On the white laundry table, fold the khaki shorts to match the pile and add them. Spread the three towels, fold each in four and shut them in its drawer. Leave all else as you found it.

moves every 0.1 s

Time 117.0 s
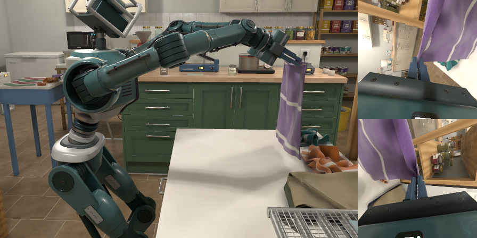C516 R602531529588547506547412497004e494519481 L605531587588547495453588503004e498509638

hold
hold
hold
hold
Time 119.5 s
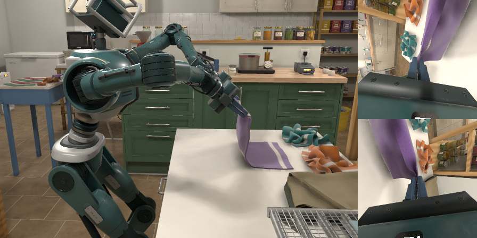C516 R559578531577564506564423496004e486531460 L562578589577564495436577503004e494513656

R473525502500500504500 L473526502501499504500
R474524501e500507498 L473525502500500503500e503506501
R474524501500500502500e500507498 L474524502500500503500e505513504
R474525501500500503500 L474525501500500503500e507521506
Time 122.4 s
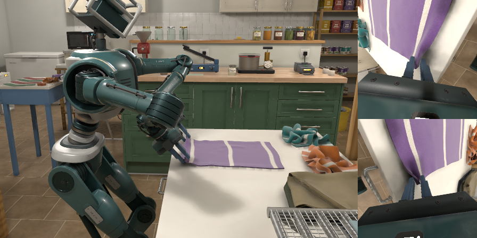C516 R507623534564576507576436496016e490557462 L510623592565576497424565504016e504549655

R498498500500500503500 L498498500500500503500
R498497500500500503504e501491499 L499497500501500503505
R498496499500500505500 L498495501501500506500
R497494499500500508505 L497493502500500508504
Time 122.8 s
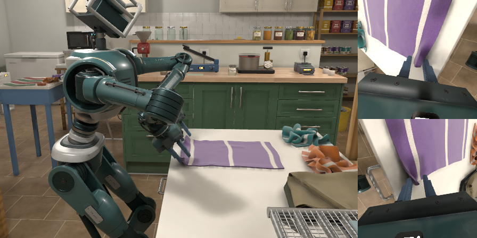C516 R506622534560580507580440496028e490553461 L509622592559580497420560504029e504546657

R496490498501501509500 L496491503500500509500
R497487497501501510505 L496487503500500509505
R497486497500500510500 L496484503501500509500
R497484497500500509504 L497483504501500509504
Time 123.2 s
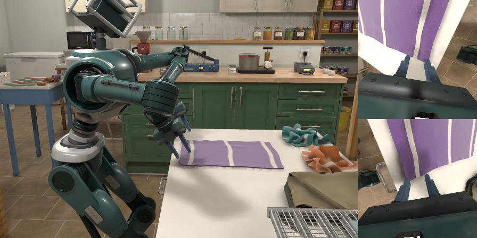C516 R504617533548588507588453495038e487546458 L507616594548588498412548505038e500539662

R498481496500500509500 L500482503500500510500
R501479496501500510503 L503480502500500510504
R505477497501500511500 L506477502501500510500
R508475497500500511504 L509474502501500511503
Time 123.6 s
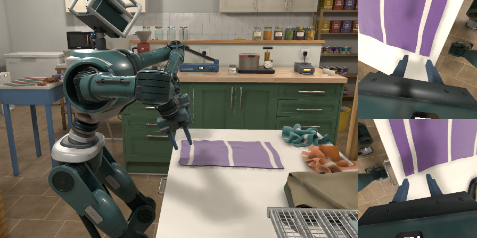C516 R505607531534594509594466495045e482538454 L508607595534594498406534505046e495532667

R512472497500500511500 L512472502501500511500
R512472497500500510500e494483499 L513473502500500510500e492485504
R507483498500500506500 L508483501500500506500
L502494500
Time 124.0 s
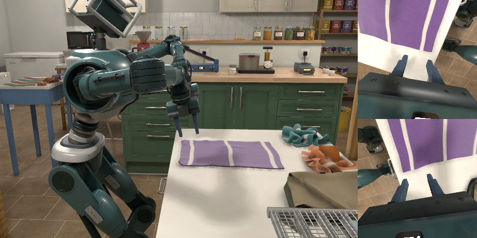C516 R509596530521597509598479495049e480532453 L513596596521598499402521506049e492526669

R500500500
hold
R503500501500499500500 L500501499500498500500
R519501507498494499500 L501501493500493501500
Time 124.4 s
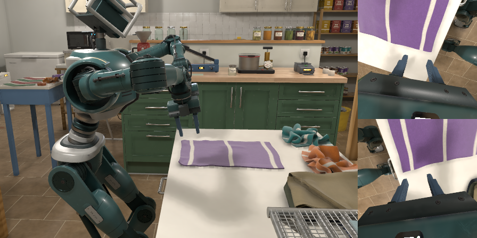C516 R511596531521597509598479497049e480532454 L513596595520598499402520503049e492526669

R535501513495488498500 L503501486499487502500
R541502515494485498500 L504502483498484502500
R540502514495485498500 L504502483498484502500
R539502514495485497500e518499525 L503502484499484502500
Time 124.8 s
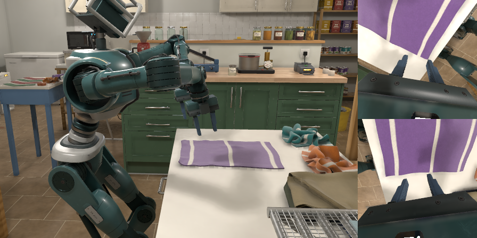C516 R528597537522597505595477520049e489532464 L514597588517599501404517479049e497526661

R538503514494485497500e517498526 L503503485499484502500
R537504513494485497500e516501526 L503504486498484502500
R535504513495485497500 L503505486498484502500
R533504512495485497500 L503505486499485502500
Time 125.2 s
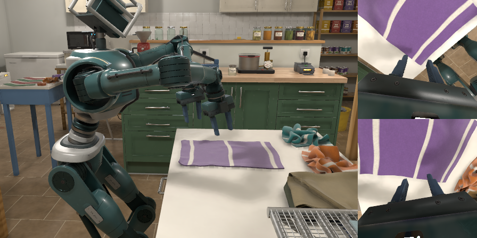C516 R542598543525597503588476540049e496533475 L515599582514599503410514459049e501526653

R532505512494485497500 L502505487499485502500
R531505512494485497500 L502506488498484502500
R529506511494485497500 L502506488498484502500
R528506510495485497500 L501506488498485502500e504500487
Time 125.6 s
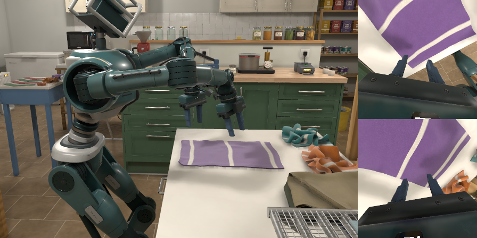C516 R556601548528596500576478562049e501535485 L516601577509599503422510438049e504528647

R527506510495485498500 L502507489498484502500
R524507510494485498500 L502507490499484502500
R523507509494485497500 L501508491499485502500
R521507508494485497500 L501508491498484501500
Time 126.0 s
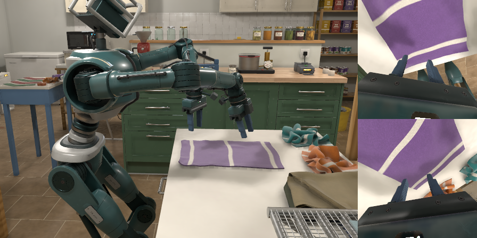C516 R568604552532595498556483581049e504539495 L517605571505600503442505419049e506529642

R520507508495485497500 L500508491498484502500
R518508508495485497500 L500508493498485502500
R516508507494485498500 L500508493498484502500
R514508507494485498500 L500509494499484502500
